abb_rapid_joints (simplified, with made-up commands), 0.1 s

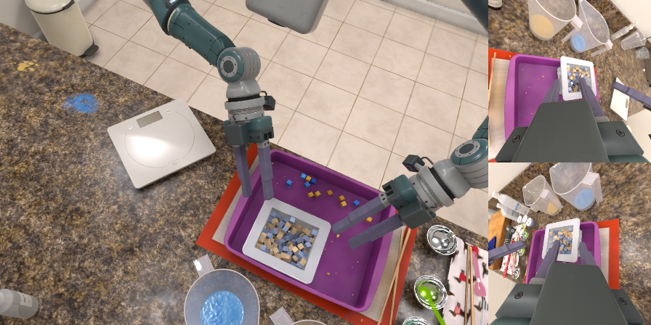R joints 63 11 -85 86 -149 50 -84, 447 96 1044, 56 48 -67, 3 -82 -57, 38. L joints 45 67 -58 85 107 -39 9, 448 274 1046, 55 -48 -68, 3 -81 59, 38. Torso joints 705. Camera 703 163 1633, -45 -17 -88, -45 89 5
T_ROB_R: MoveAbsJ [62.9,10.9,-84.8,85.5,-148.9,49.8,-84.2], v10, fine, tool0;
T_ROB_R: g_MoveTo 38.4;
T_ROB_L: MoveAbsJ [44.5,67.3,-57.8,84.6,106.8,-39.1,8.8], v10, fine, tool0;
T_ROB_L: g_MoveTo 38.4;
Set_torso [704.9];

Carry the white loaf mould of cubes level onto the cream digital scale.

T_ROB_R: MoveAbsJ [64.1,11.2,-84.3,86.9,-147.7,51.2,-84.3], v150, fine, tool0;
T_ROB_L: MoveAbsJ [45.8,68.3,-57.8,85.8,106.4,-40.2,10.4], v150, fine, tool0;
Set_torso [683.6];
